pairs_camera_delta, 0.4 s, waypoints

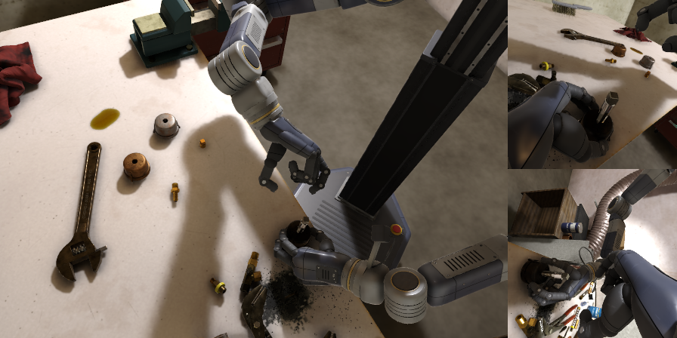R 70 41 696, -6 97 23, 100 6 1, 36, tips 15 12 111, 15 82 113, 7 44 74, -10 40 66, -22 39 60. L 91 136 801, -22 -35 91, 97 -14 18, 47, tips 15 -14 124, 24 -75 126, 6 -78 125, -10 -41 60, -22 -40 55. Camera 773, 8 -51 -86

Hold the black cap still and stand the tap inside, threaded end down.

R: position x=-15 y=-28 z=-18 rotation rx=+0.1 ry=+0.1 rz=+0.0 grip=-1 thumb thumb_x=+0 thumb_y=+0 thumb_z=+0 index index_x=+0 index_y=+0 index_z=+0 middle middle_x=+0 middle_y=+0 middle_z=+0 ring ring_x=+0 ring_y=+1 ring_z=-1 little little_x=+0 little_y=+0 little_z=+0 | L: position x=+0 y=+0 z=+1 rotation rx=+0.0 ry=+0.1 rz=+0.0 grip=-15 thumb thumb_x=+0 thumb_y=-4 thumb_z=+0 index index_x=-1 index_y=+4 index_z=-1 middle middle_x=+0 middle_y=+1 middle_z=+0 ring ring_x=+0 ring_y=+0 ring_z=+0 little little_x=+1 little_y=+0 little_z=+1
